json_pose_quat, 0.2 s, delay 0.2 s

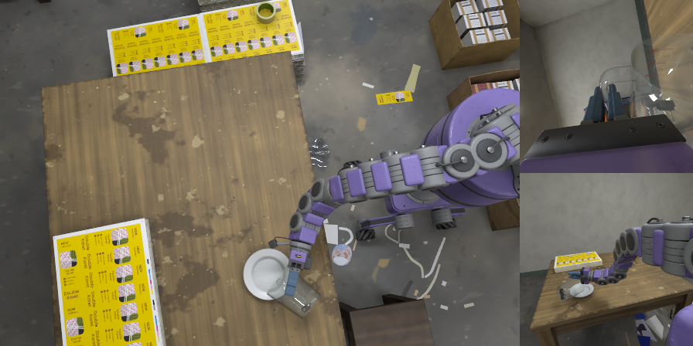R 703 358 186, 37 93 3, -4 5 -100, 12. Base. Camera 782 269 1561, -3 -21 -98, -99 13 0
{"arm": {"position": [0.703, 0.358, 0.186], "rotation": [0.709, -0.679, 0.152, -0.115], "gripper": 0.012}, "base": [0.000, 0.000, 0.000]}

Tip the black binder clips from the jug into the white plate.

{"arm": {"position": [0.705, 0.355, 0.186], "rotation": [0.713, -0.675, 0.159, -0.108], "gripper": 0.000}}
